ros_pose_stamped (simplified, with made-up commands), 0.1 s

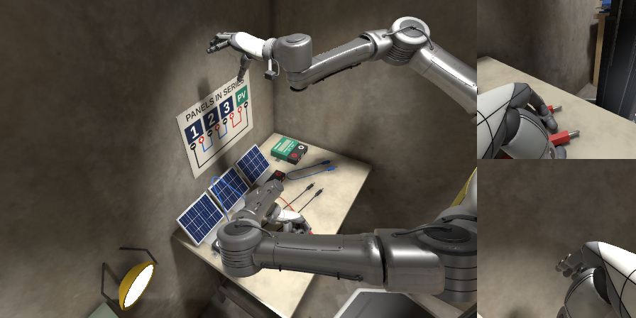R 787 162 595, 73 17 -66, 61 28 74, 104, tips 9 -10 133, 25 112 135, 7 113 135, -11 113 131. L 448 177 4, -44 15 -88, 33 95 0, 14, tips 16 -30 122, 18 -72 123, 7 -47 80, -11 -44 71. Base. Camera 124 628 915, 61 -43 -66, -64 -76 -10
right_pose: {position: {x: 0.7868, y: 0.1624, z: 0.5946}, orientation: {x: 0.517, y: 0.751, z: 0.304, w: 0.276}}
right_gripper: {position: 0.1037}
right_thumb: {thumb_x: 0.0088, thumb_y: -0.0100, thumb_z: 0.1331}
right_index: {index_x: 0.0249, index_y: 0.1123, index_z: 0.1349}
right_middle: {middle_x: 0.0065, middle_y: 0.1127, middle_z: 0.1353}
right_ring: {ring_x: -0.0114, ring_y: 0.1131, ring_z: 0.1313}
left_pose: {position: {x: 0.4483, y: 0.1769, z: 0.0037}, orientation: {x: -0.161, y: -0.957, z: -0.040, w: 0.238}}
left_gripper: {position: 0.0138}
left_thumb: {thumb_x: 0.0163, thumb_y: -0.0296, thumb_z: 0.1217}
left_index: {index_x: 0.0179, index_y: -0.0721, index_z: 0.1232}
left_middle: {middle_x: 0.0070, middle_y: -0.0470, middle_z: 0.0800}
left_ring: {ring_x: -0.0109, ring_y: -0.0437, ring_z: 0.0708}
base: {forward: 0.0000, left: 0.0000, turn_left: 0.000}

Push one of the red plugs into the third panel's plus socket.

right_pose: {position: {x: 0.7872, y: 0.1625, z: 0.5945}, orientation: {x: 0.517, y: 0.752, z: 0.304, w: 0.275}}
right_thumb: {thumb_x: 0.0088, thumb_y: -0.0099, thumb_z: 0.1331}
right_index: {index_x: 0.0249, index_y: 0.1122, index_z: 0.1349}
right_ring: {ring_x: -0.0114, ring_y: 0.1130, ring_z: 0.1314}
left_pose: {position: {x: 0.4485, y: 0.1771, z: 0.0011}, orientation: {x: -0.161, y: -0.957, z: -0.040, w: 0.239}}
left_gripper: {position: 0.0083}
left_thumb: {thumb_x: 0.0163, thumb_y: -0.0336, thumb_z: 0.1227}
left_index: {index_x: 0.0179, index_y: -0.0681, index_z: 0.1242}
left_middle: {middle_x: 0.0066, middle_y: -0.0470, middle_z: 0.0800}
left_ring: {ring_x: -0.0108, ring_y: -0.0437, ring_z: 0.0706}
